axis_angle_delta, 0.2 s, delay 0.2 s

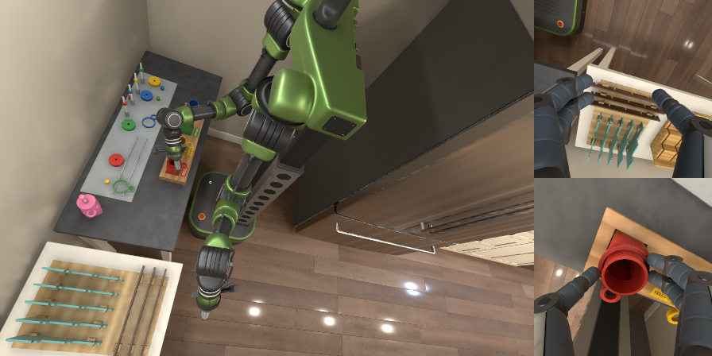R 350 127 945, 0 1 -100, 53 -85 -1, 54, tips 0 -36 145, 12 36 147, -12 36 147. L 117 632 1122, 0 0 -100, -22 97 0, 70, tips 0 44 146, 12 -43 147, -12 -43 147. Base. Camera 213 655 2012, -24 -46 -85, -94 -13 33

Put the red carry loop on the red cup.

right position: 0.1 0.0 0.1; rotation: 0.90 0.13 -0.42 0.1; gripper: 6.0; thumb: 0.0 -0.4 0.0; index: 0.0 0.3 0.0; middle: 0.0 0.3 0.0
left position: 0.0 0.0 0.0; gripper: 7.0; thumb: 0.0 0.0 0.0; index: 0.0 0.0 0.0; middle: 0.0 0.0 0.0
base: 0.0 0.0 0.0
